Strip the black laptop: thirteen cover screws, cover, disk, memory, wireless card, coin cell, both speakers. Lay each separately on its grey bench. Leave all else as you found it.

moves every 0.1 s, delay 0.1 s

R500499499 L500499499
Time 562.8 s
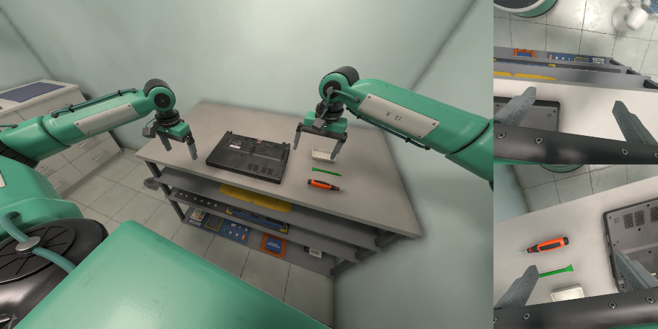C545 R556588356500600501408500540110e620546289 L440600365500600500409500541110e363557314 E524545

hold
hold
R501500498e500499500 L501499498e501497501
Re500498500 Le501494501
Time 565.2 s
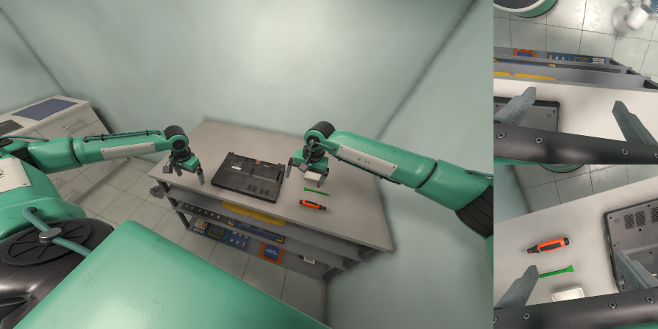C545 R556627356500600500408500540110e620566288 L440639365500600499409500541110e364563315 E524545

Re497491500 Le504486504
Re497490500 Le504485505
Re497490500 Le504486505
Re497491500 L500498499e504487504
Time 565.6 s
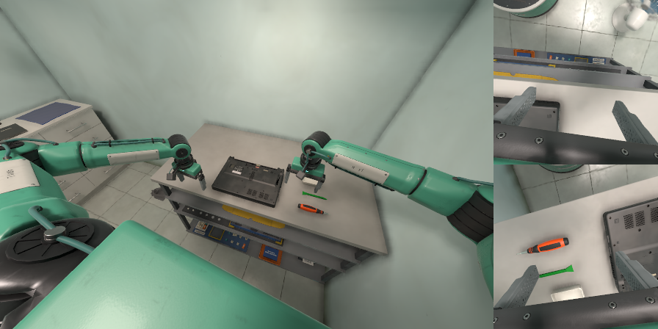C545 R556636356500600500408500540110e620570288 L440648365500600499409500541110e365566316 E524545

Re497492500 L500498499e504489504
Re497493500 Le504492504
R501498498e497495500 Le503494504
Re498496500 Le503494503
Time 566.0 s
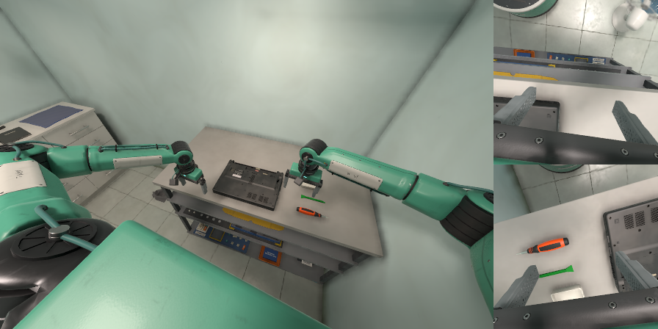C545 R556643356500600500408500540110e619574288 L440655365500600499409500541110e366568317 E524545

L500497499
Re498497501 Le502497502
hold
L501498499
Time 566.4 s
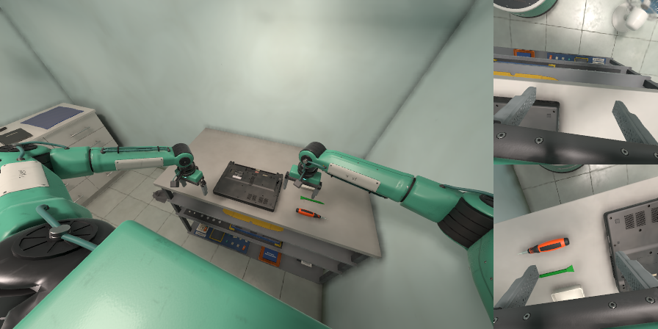C545 R556645356500600501408500540110e619575287 L440656365500600500409500541110e366568317 E524545

hold
hold
hold
B503504501
B509513503
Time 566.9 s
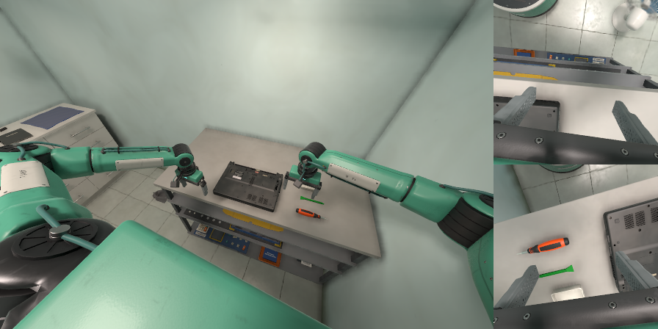C545 R556644356500600501408500540110e618575288 L440656365500600500409500541110e366568318 E524545

B517523505
L498502502500500500500 B523533507
B529541509
B533547510
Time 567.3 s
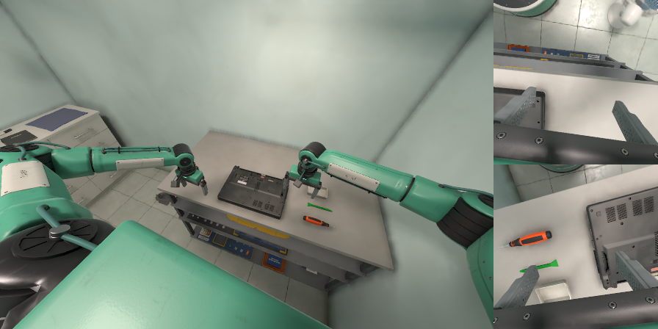C545 R556645357500600501408500540110e618575288 L440656365500600500409500541110e366569318 E524545

B536551511
B536551512
B536551512
B533547511
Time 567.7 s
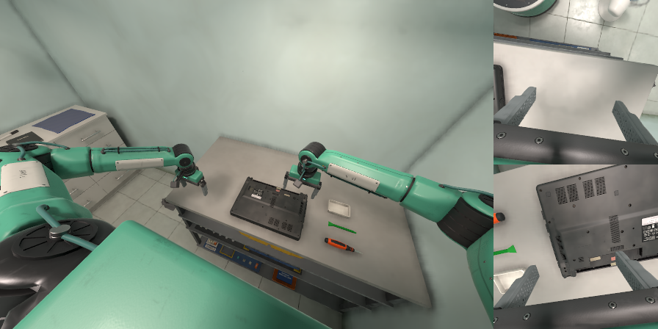C545 R556645356500600500408500540110e619575287 L440657365500600500409500541110e367568317 E524545

B530542509
B525534508
B518524506
B510514503
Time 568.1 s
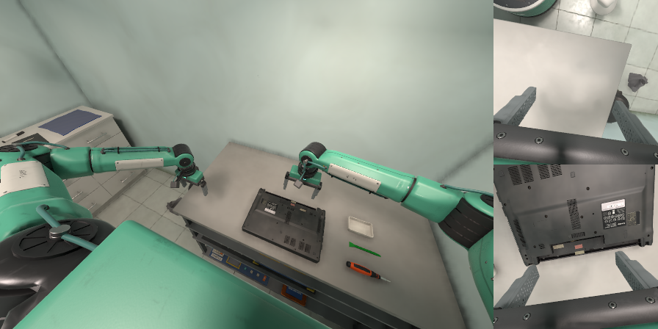C545 R557645355500600500408500540110e620574286 L441657364500600500409500541110e367568315 E524545

hold
hold
hold
hold
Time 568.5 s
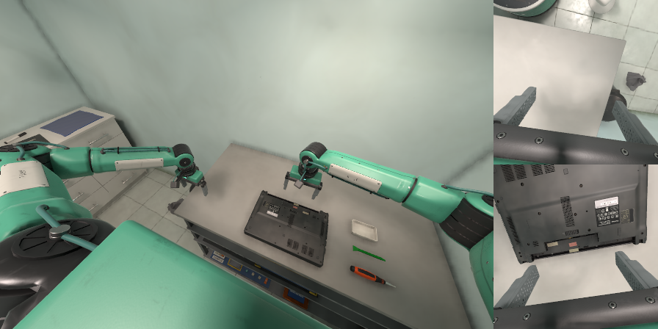C545 R556644356500600501408500540110e619575288 L440656365500600500409500541110e366568318 E524545

hold
hold
hold
hold
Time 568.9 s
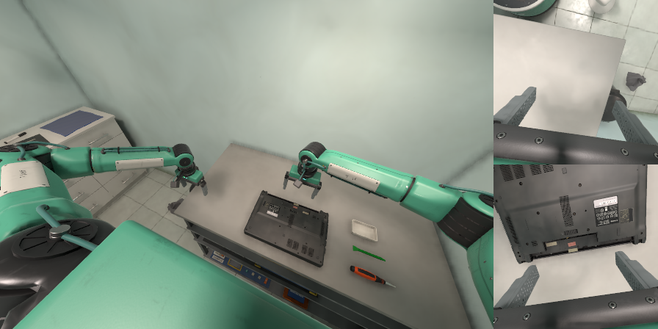C545 R556645356500600500408500540110e619575287 L440656365500600500409500541110e367568317 E524545

hold
hold
E494500
E473501
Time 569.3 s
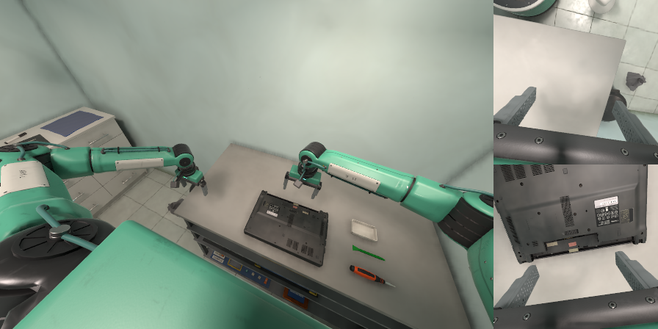C545 R556645356500600500408500540110e618575288 L439656364500600500409500540110e366568316 E524545

E444502
E419502
E414502
E431502
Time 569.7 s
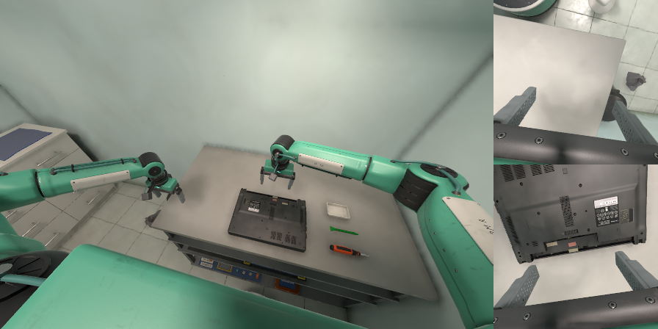C546 R519644366500600500401500513110e598574318 L405656342500600500401500514110e348568276 E508546

hold
hold
hold
hold
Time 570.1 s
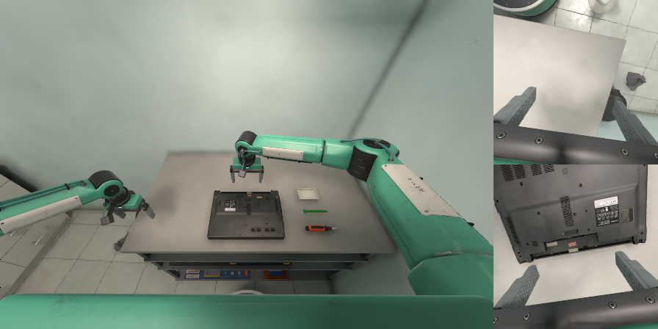C546 R500644368500600500400500499110e585574331 L390656328500600500400500500110e343568254 E500546

hold
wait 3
R500500497500501501500
R499501495499502502500e500509498
R499502493498502503500e503514496
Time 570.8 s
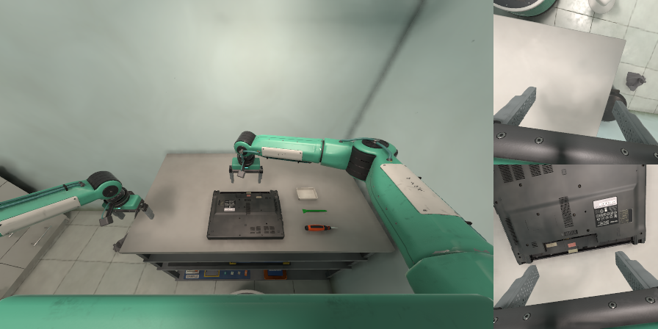C546 R499645367498600500400498500110e585576331 L390656327500600500400500499110e343568254 E500546

R499503491497503504500e503518495
R498503490497505506500e506521493
R498503488496507507500e507527490
R500503487495508507500e509531487
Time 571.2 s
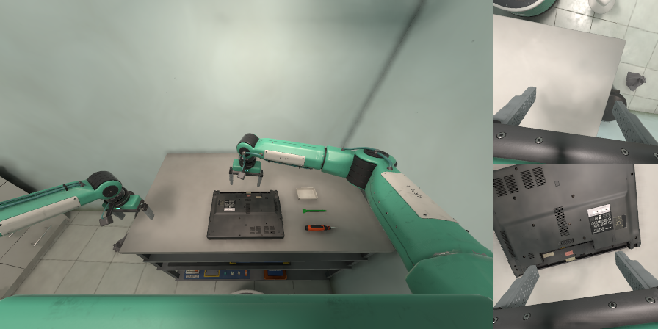C546 R498646363490599495401491507110e588585327 L390656327500600500400500499110e343568254 E500546

R503504487495509507500e510534484
R505505488495511508500e512536481
R509505489494513508500e513537477
R515505490494515508500e515538473
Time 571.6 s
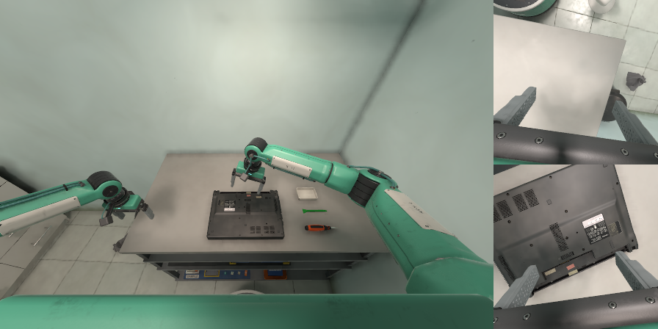C546 R500648358478597489405481525110e594600319 L390656327500600500400500499110e343568254 E500546

R521506491494516508500e516539469
R527508493493517507500e517537466
R533509494493519506500e517535464
R539511493494520504500e518533460
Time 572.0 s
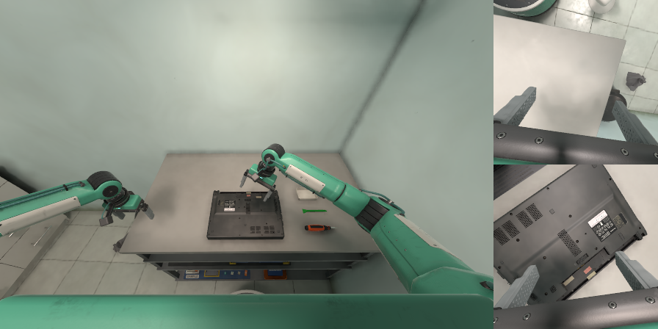C546 R511652356465593487417475550110e602616305 L390656327500600500400500499110e343568254 E500546

R546513492494521503500e518531457
R551513491494521501500e517526456
R555515490494521500500e517523455
R558515488494521499500e517519455
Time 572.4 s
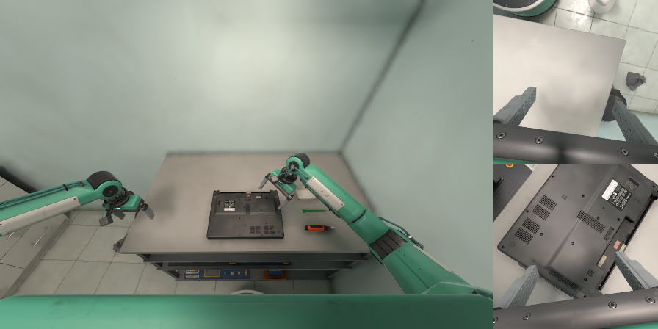C546 R533658353459591491438479576110e611628285 L390656327500600500400500499110e343568254 E500546

R560515485494521497500e517515455
R562513483495520496500e517511456
R561512481495519495500e516508458
R559510479496518494500e514505461
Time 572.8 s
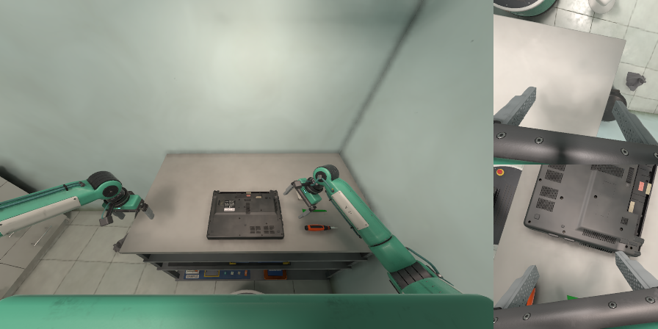C546 R559664346461592496464488592110e618633265 L390656328500600500400500499110e342568254 E500546

R555507479496517494500e513502464
R550505480496515494500e512500468
R546504481497513494500e510499472
R540503482497511495500e509498476
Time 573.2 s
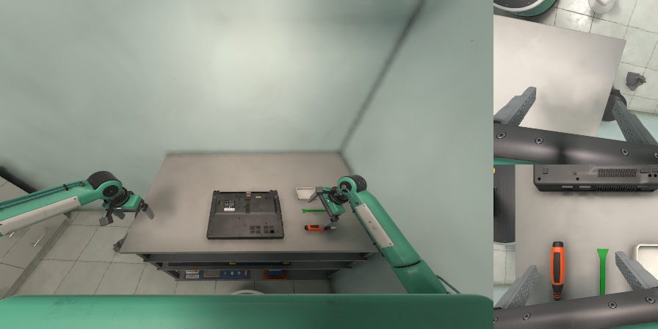C546 R581667338469595500485496599110e624633250 L390656328500600500400500499110e342568254 E500546

R534501483498509495500e508497480
R527500486498507495500e506497485
R520499489499506497500e504498490
R513499493499504498500e503499494
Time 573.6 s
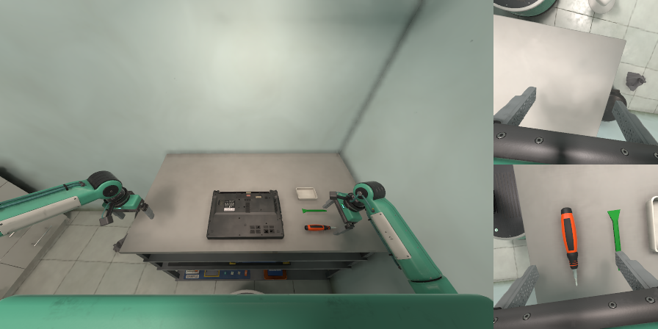C546 R593667332474597501497499600110e627632243 L390656328500600500400500499110e342568254 E500546

R506499497
hold
hold
hold
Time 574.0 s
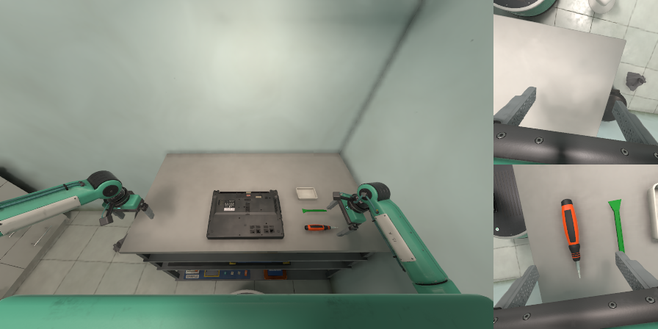C546 R595667332475597500499499600110e627632242 L390656328500600500400500499110e342568254 E500546

hold
hold
R500499498
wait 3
R499504499500500500460 L508497501500500498500
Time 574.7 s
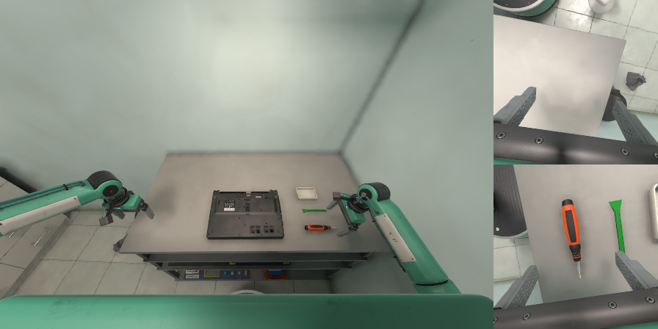C546 R595667331475597500499499600110e628632242 L390656328500600500400500499110e342568254 E500546

R498510499500500500460 L518494503500500495500
R496519498500500500460 L533490507500500490500
R495526498500500500464 L545486510500500486460
R494528498e489508496 L554483512500500483460
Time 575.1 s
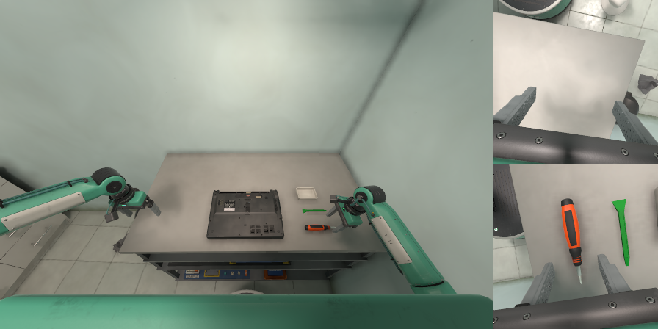C546 R593674331475597500498500600044e626633241 L402652331513599500401513499101e344570258 E500546

R494525499 L557482512500500482460
R495518499 L557481513501500481468
R498511499 L556481512501500481500
R499505499 L557481512500500482500e511513522
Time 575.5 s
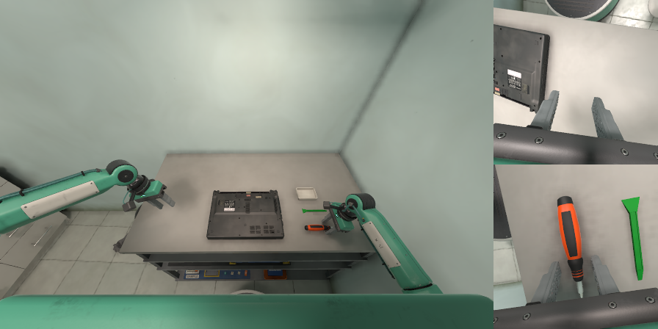C546 R591683331476597500498500600044e623635240 L427645337540592500408540500048e347576266 E500546

R499502499501501500460 L558481512500500482500e513513524
R500500500501501500460 L557480513500500481500e514515523
R500499499500500500460 L556480512500500481500
R500499499500500500478 L554481512500499482500
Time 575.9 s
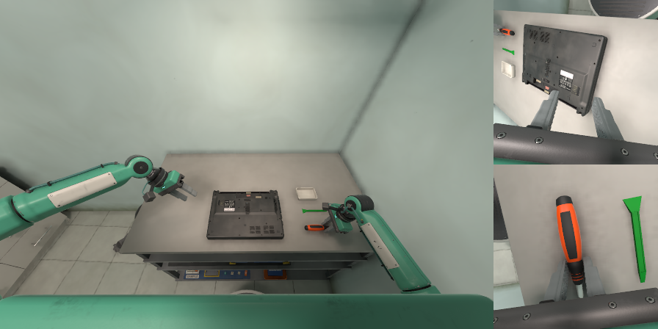C546 R591684331476597500499499600021e622636239 L451636343563578500422563499048e353582276 E500546

L549482511501499484500
L535486507501500488500
L522491504500500492500
L510495501
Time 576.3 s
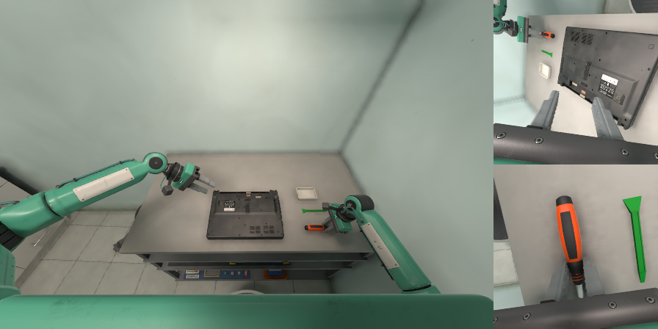C546 R591684331475597501499499600021e622636239 L467631347576565500435576499048e358588282 E500546

hold
hold
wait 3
L500499498
hold
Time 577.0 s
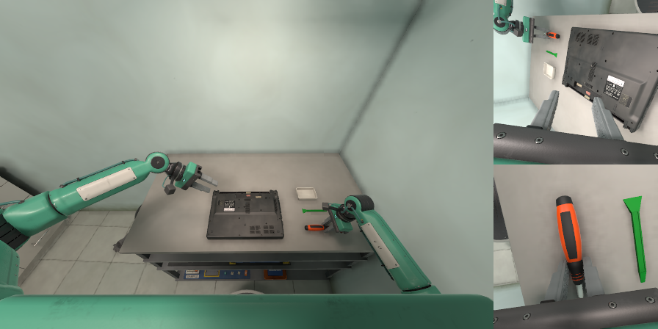C546 R591684331476597501499499600021e622636239 L468630347576564501436576499048e358589282 E500546

hold
hold
R500493499
R500486499
R500475499e503497505
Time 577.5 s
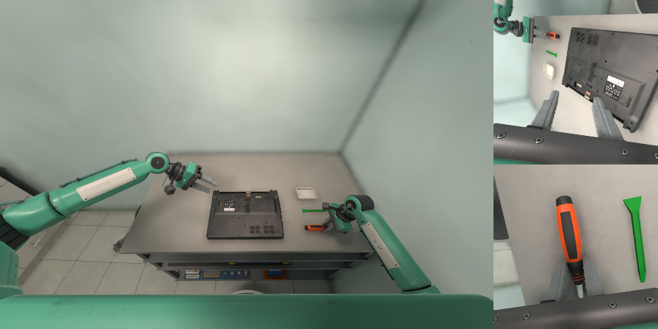C546 R591682331476597501499499600021e623635239 L468630347576564501436576499048e358589282 E500546

R498467499e504497507
R490466501500499502500e501499511
R480470504500499505500e504496515
R463478506500500508500e500498518
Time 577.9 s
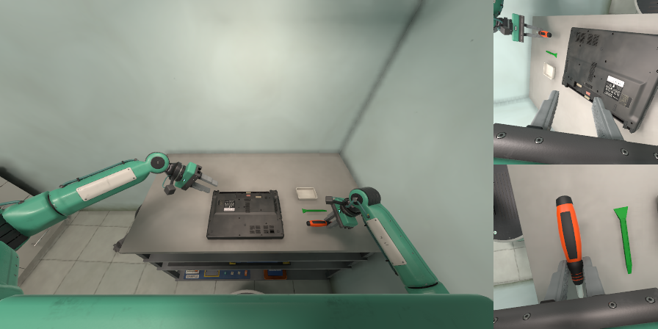C546 R588669332474596501499499600021e625634243 L468630347576564501436576499048e358589282 E500546

R450486509500500511500e486508520
R441491510500500513500e472517520
R439492511500500513500e466518519 L499499499
R439492511500500513500e465517519
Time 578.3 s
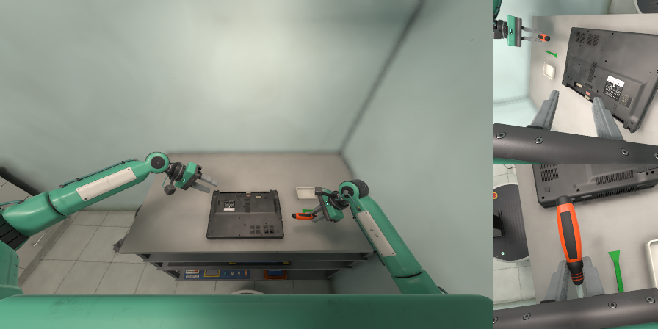C546 R566663335459591500499499600021e615639251 L468630347576564501436576499048e358588282 E500546

R439491511500500513500e463516518
R439492511500500513500e462515517
R439491511500500513500e461513516
R440491510500500513500e461511514
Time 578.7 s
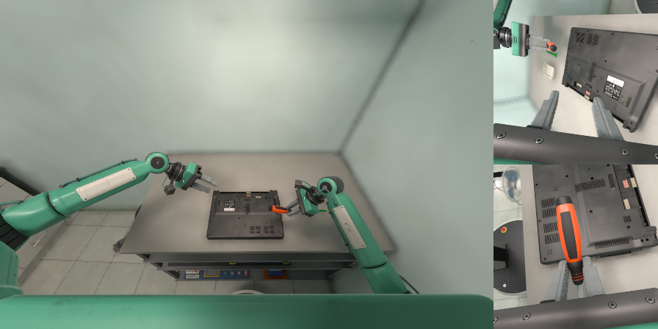C546 R539661340442582499499500600021e599645258 L468630346576564501436576499048e359589282 E500546

R439491511501500514500e460509514
R440491511501500514500e460508513
R441491511500500513500e459506513
R445490509500500511500e462504512
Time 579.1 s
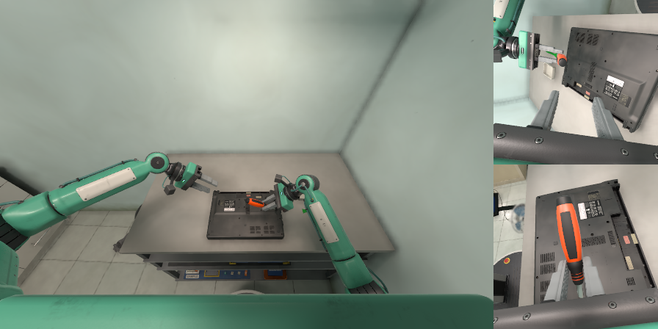C546 R513657345427569499498499600021e582649263 L468630346576564501436576499048e359589282 E500546

R449488508500500510500e465501511
R459485505500501507500e472500510
R470484502501501504500e479499509
R482487500501500502500
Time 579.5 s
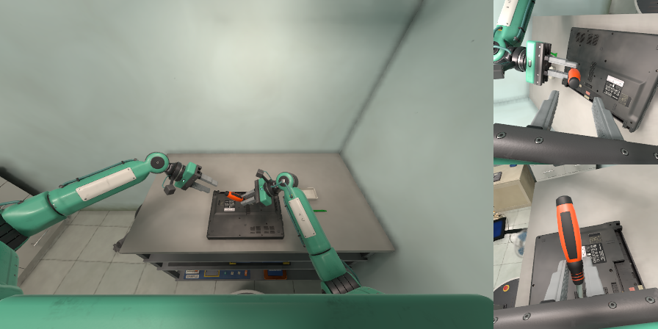C546 R493652348419559499499500600021e570649267 L468630346577564501436577499048e359589282 E500546

R491491499
hold
R500498499
hold
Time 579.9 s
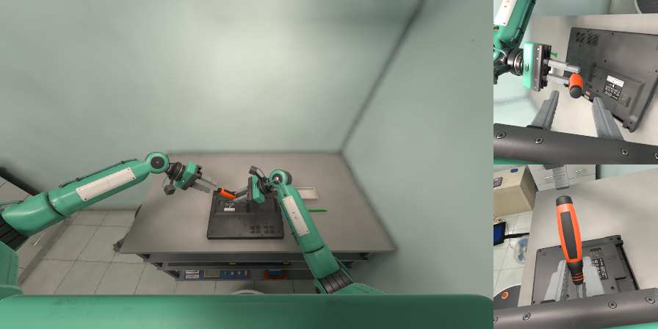C546 R488649348419558499499499600021e568649268 L468630346576564501436576499048e359588282 E500546

hold
hold
hold
R502499499
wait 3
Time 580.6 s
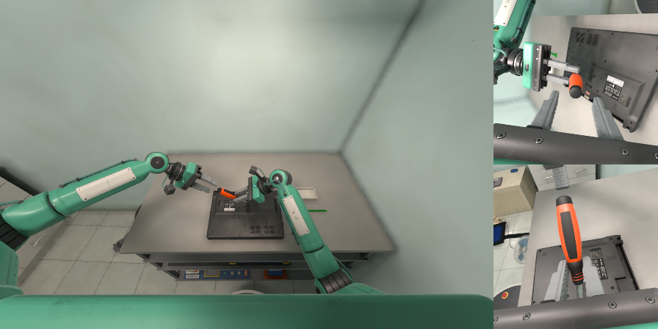C546 R489649348419558499499499600021e568649268 L468630346577564501436577499048e359588282 E500546

L505502499
L510506499
L517513499
R502499499 L522518499e513510512
L526521499e516512514
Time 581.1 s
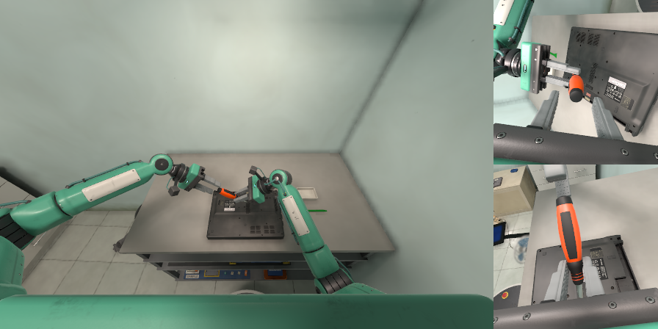C546 R489649348419558499499499600021e568649268 L473635347577564500436577499048e363592285 E500546

L526520499501500500500e517513513
L523518499
L518514499
L512509499
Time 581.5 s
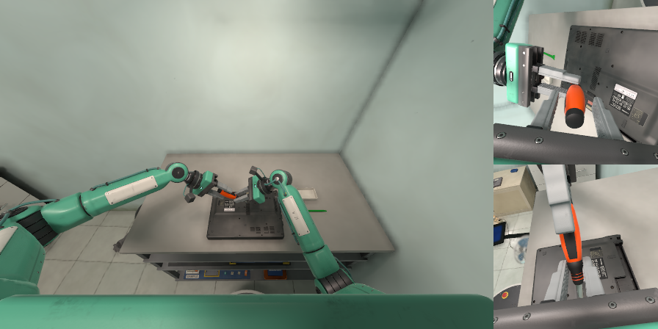C546 R489649348419558499499499600021e568649268 L483643347577564501436577500048e369597289 E500546

L507504499
L504501499
hold
hold
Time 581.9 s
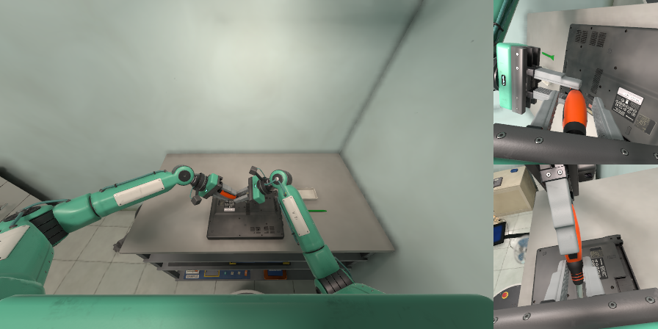C546 R489649348419558499499499600021e568649268 L486645347577564501436577500048e370598290 E500546

L501499499500500500460
L501499499500500500460
L501499498500500500460
L500499498500500501473
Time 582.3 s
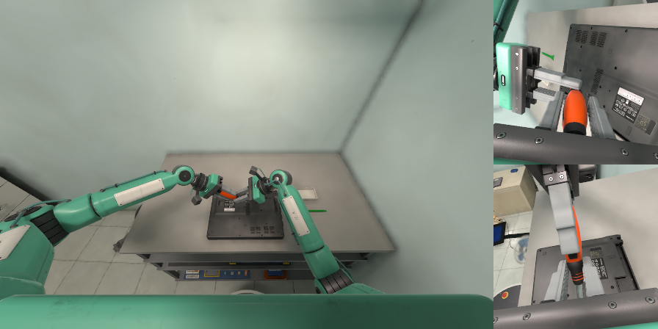C546 R489649348419558499499499600021e568649268 L486645347577564501436577499027e370598290 E500546

hold
hold
hold
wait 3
R501499499500500500529
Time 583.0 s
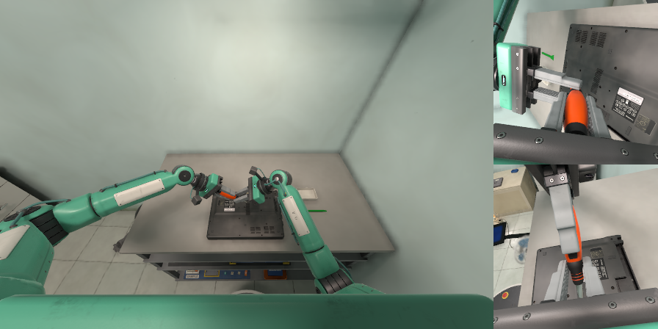C546 R489649348419558499498499600021e568649268 L486645347577564501436577499026e370598290 E500546

hold
L501499499
R501499499
hold
hold
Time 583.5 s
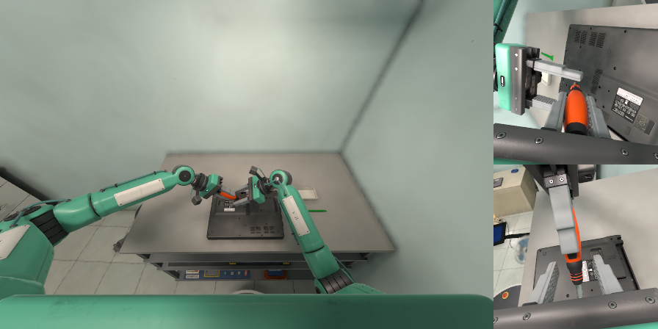C546 R489649348419558499498499600050e568649268 L486646347576565501435576499026e370598290 E500546

R502498499
R505496499
R511492499
R518487499
R523484499e510499504
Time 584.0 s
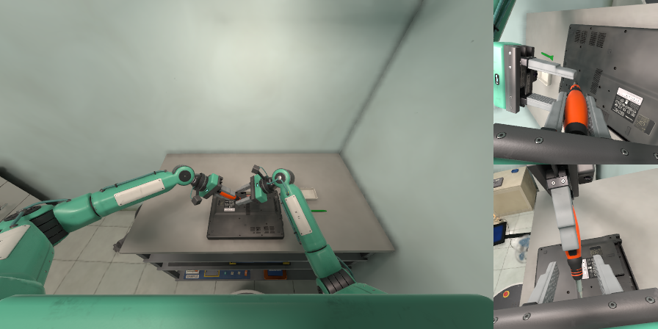C546 R493646348419558499499499600050e571648268 L486646347576565501435576499026e370598290 E500546

R524483499
R520484499
R514489499
R508494499
